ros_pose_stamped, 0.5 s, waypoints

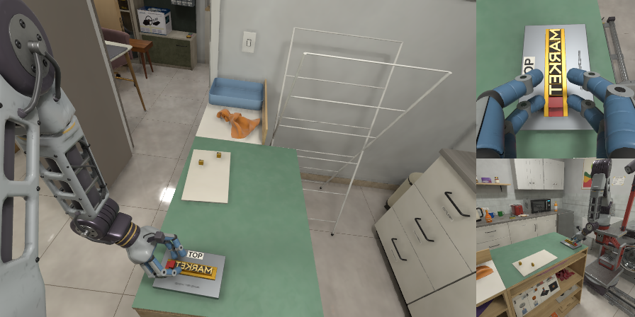R 557 -65 60, -1 -66 -75, -100 3 -1, 27, tips 18 -22 147, 18 21 147, -18 22 147, -18 -22 147. Base. Camera 298 -204 730, 74 0 -68, 9 -99 10
pose: {position: {x: 0.5574, y: -0.0646, z: 0.0599}, orientation: {x: 0.650, y: -0.672, z: 0.250, w: 0.252}}
gripper: {position: 0.0271}
thumb: {thumb_x: 0.0184, thumb_y: -0.0217, thumb_z: 0.1470}
index: {index_x: 0.0184, index_y: 0.0214, index_z: 0.1465}
middle: {middle_x: -0.0184, middle_y: 0.0219, middle_z: 0.1466}
ring: {ring_x: -0.0184, ring_y: -0.0220, ring_z: 0.1466}
base: {forward: 0.0000, left: 0.0000, turn_left: 0.000}

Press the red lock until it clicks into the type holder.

pose: {position: {x: 0.5580, y: -0.0644, z: 0.0716}, orientation: {x: 0.646, y: -0.676, z: 0.249, w: 0.253}}
gripper: {position: 0.0077}
thumb: {thumb_x: 0.0184, thumb_y: -0.0102, thumb_z: 0.1470}
index: {index_x: 0.0184, index_y: 0.0123, index_z: 0.1466}
middle: {middle_x: -0.0184, middle_y: 0.0128, middle_z: 0.1466}
ring: {ring_x: -0.0184, ring_y: -0.0129, ring_z: 0.1467}
